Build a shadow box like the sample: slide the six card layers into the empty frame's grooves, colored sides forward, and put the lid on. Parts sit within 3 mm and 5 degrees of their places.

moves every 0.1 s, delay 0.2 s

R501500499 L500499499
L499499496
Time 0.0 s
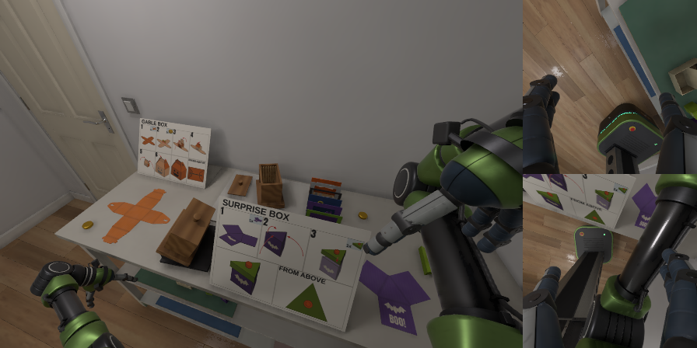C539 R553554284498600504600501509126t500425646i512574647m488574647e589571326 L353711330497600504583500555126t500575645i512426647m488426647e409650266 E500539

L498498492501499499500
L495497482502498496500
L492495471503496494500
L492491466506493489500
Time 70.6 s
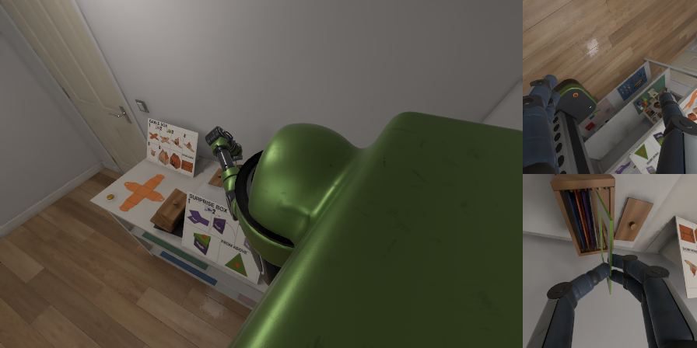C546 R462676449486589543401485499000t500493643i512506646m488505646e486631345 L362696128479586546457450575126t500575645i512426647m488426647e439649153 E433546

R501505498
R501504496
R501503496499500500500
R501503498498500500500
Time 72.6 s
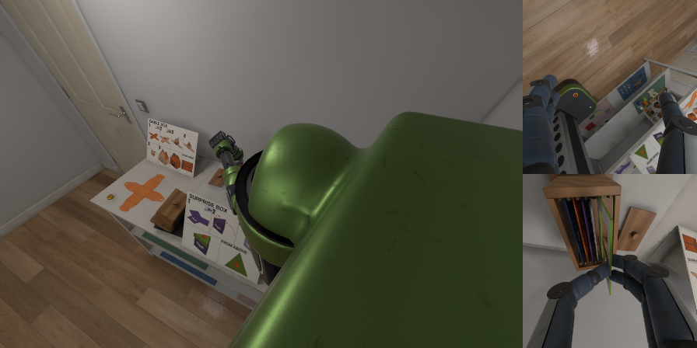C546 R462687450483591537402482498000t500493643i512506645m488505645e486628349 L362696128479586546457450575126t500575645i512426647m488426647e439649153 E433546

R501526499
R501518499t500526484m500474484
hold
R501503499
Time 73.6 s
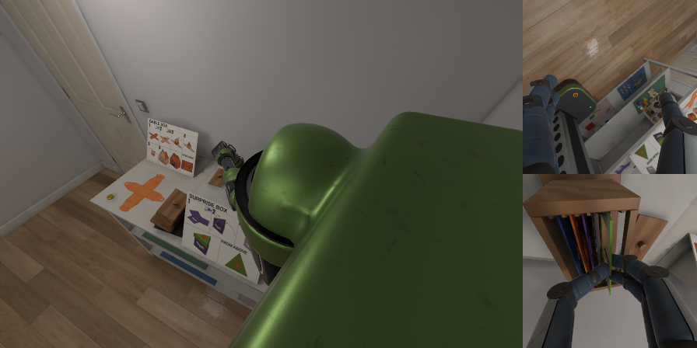C546 R462700450483591537402482498000t500493644i512506646m488505646e485626351 L362696128479586546457450575126t500575645i512426647m488426647e439649153 E433546

R501494499t500497500i500503500m500503500
R503489499500499500500t500497500i500504500m500504500
R509484496499495500500t500494500i500506500m500507500
R519480491498489499500t500496501
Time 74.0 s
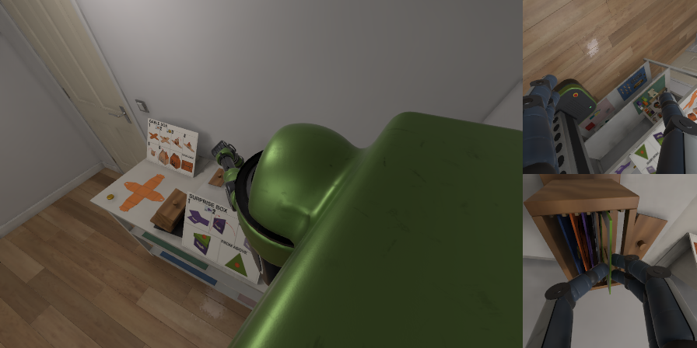C546 R462699450483591537402482498001t500490644i512508646m488508646e485626350 L362696128479586546457450575126t500575645i512426647m488426647e439649153 E433546

R533483484497480498500t500497501
R547490477497473497500
R558496472497469497500
R565499469496467497500
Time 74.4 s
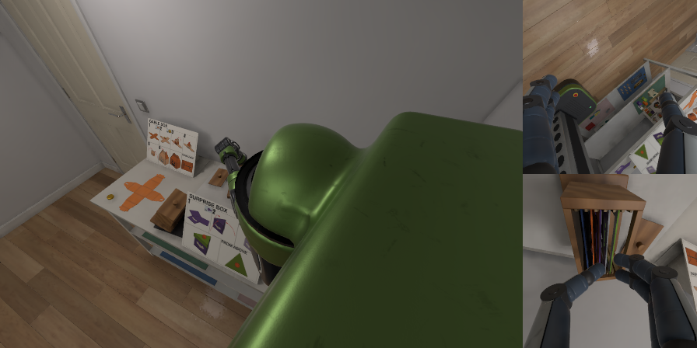C546 R470693446479593531403484482012t500485645i512514646m488514646e493636342 L362696128479586546457450575126t500575645i512426647m488426647e439649153 E433546

R568499467496466497500
R569500467496466496500t500499500
R568503467496466496500
R565508468496466496500i500501501
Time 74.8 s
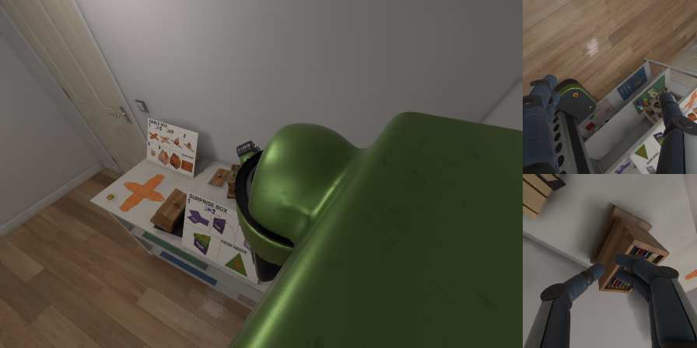C546 R491692435472595516417485446013t500485645i512514646m488515646e505646330 L362696128479586546457450575126t500575645i512426647m488426647e439649153 E433546

R558518472496467497500
R548526477497469497500
R533527484497476497500
R520521491498483498500
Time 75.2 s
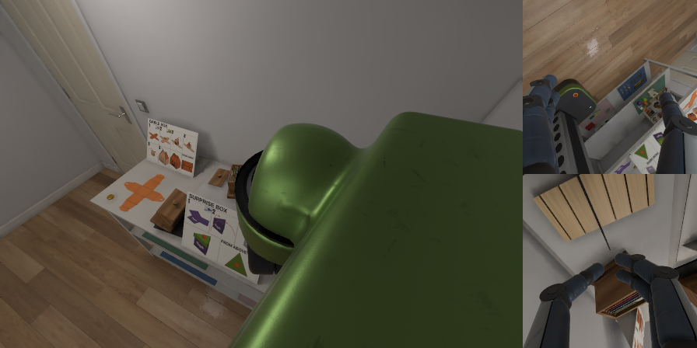C546 R511695425473596502441485421014t500484645i512515647m488515646e512650325 L362696128479586546457450575126t500575645i512426647m488426647e439649153 E433546

R509512496499491499500
hold
hold
hold
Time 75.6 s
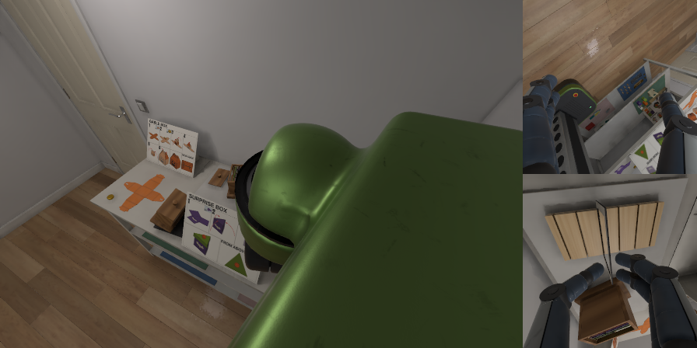C546 R520703421476597493461484409014t500484645i512515647m488515646e515650323 L362696128479586546457450575126t500575645i512426647m488426647e438649153 E433546

R502500498
R501502497
R501508497
R501512499
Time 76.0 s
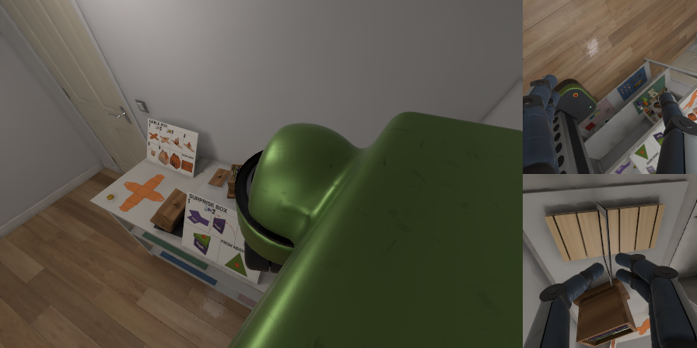C546 R520704420476597493462484409014t500484645i512515647m488515646e515650323 L362696128479586546457450575126t500575645i512426647m488426647e438649153 E433546

R501514499
R502512500
hold
R501503500501500499500
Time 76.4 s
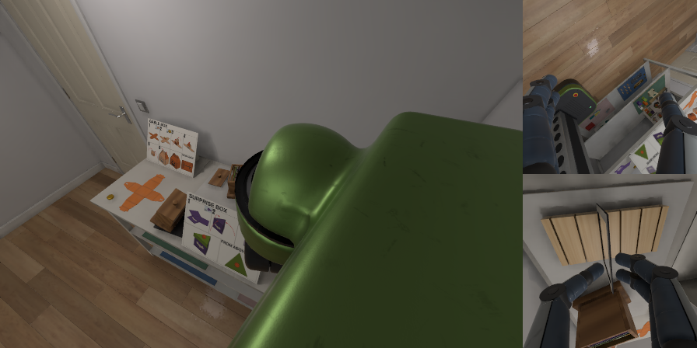C546 R520708420476597493462484409014t500484645i512515647m488515646e515650323 L362696128479586546457450575126t500575645i512426647m488426647e438649153 E433546

hold
hold
hold
Rt500503501i500495500m500497501
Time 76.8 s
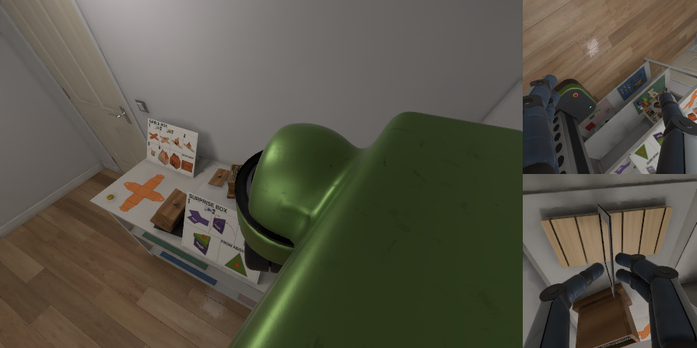C546 R520709420477597494461485409014t500484645i512515647m488515646e515650322 L362696128479586546457450575126t500575645i512426647m488426647e438649153 E433546

Rt500504501i500494500m500496501
Rt500504500i500494499m500496500
Rt500506500i500494500m500494500
Rt500506500i500494500m500494500
Rt500505500i500495500m500495500
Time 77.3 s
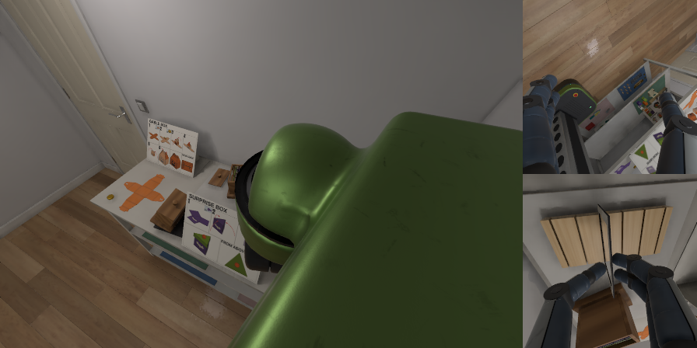C546 R520709420477597494461485409007t500487646i512511647m488512647e515650322 L362696128479586546457450575126t500575645i512426647m488426647e438649153 E433546

R501498499t500506497i500495498m500496498
R501490499t500518489i500486492m500486492
R502478499t500528481i500477486m500478487
R502457500t500530478i500474484m500475485
